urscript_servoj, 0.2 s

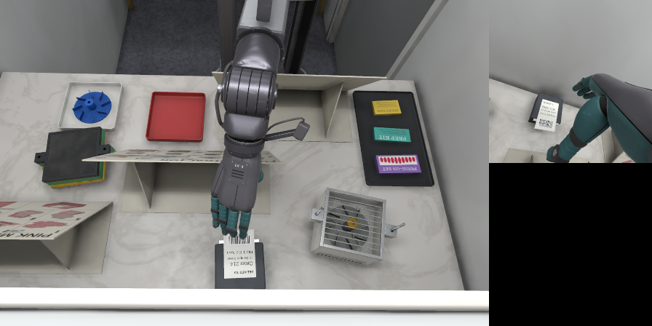R joints 11 100 242 1 -65 9, 856 -136 293, 0 11 -99, 95 -31 -4, 93, tips 15 -15 119, 21 109 116, 3 110 120, -12 111 117, -28 106 95. Torso joints 704. Base. Camera 1035 -166 902, -40 4 -92, 3 100 3
servoj([0.1963, 1.7526, 0.242, 0.0172, -1.1359, 0.1511])
rq_move(0)
set_thumb([0.015, -0.015, 0.119])
set_index([0.021, 0.109, 0.116])
set_middle([0.003, 0.110, 0.120])
set_ring([-0.012, 0.111, 0.117])
set_little([-0.028, 0.106, 0.095])
set_torso([0.704])
set_base([0.000, 0.000, 0.0000])

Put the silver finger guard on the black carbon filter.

servoj([0.1201, 1.7321, 0.239, -0.0487, -1.1166, 0.2630])
set_little([-0.028, 0.107, 0.096])
set_base([0.000, 0.000, -0.0001])
